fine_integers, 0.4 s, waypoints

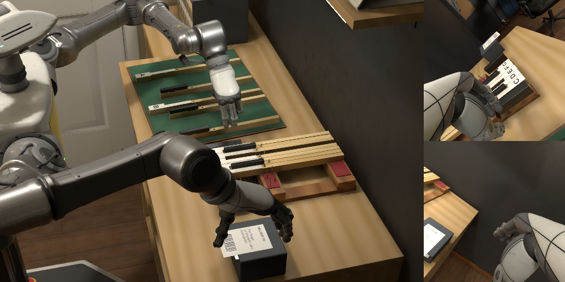R 471 -513 287, 0 0 -100, 100 0 0, 104, tips 9 -10 133, 25 112 135, 7 113 135, -11 113 131. L 578 72 107, 14 0 -99, -8 100 -1, 17, tips 16 -34 134, 26 -67 136, 7 -67 135, -11 -44 71. Base. Camera 228 -1284 1152, 17 76 -63, 97 -23 -1
47122,-51296,28670,-22181,-22184,-22,10370,876,-996,13308,2490,11224,13492,653,11268,13534,-1139,11308,13135,57775,7185,10684,-1158,29945,-116,1728,1582,-3395,13413,2582,-6736,13571,709,-6748,13518,-1083,-4363,7105,0,0,0

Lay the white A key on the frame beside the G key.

47099,-51230,28708,-22200,-22200,-4,10370,877,-993,13308,2491,11221,13493,655,11266,13535,-1140,11305,13136,54374,21755,9129,-1239,29995,22,1778,1616,-3393,13419,2584,-6730,13572,710,-6744,13513,-1085,-4362,7115,-11,-19,-2
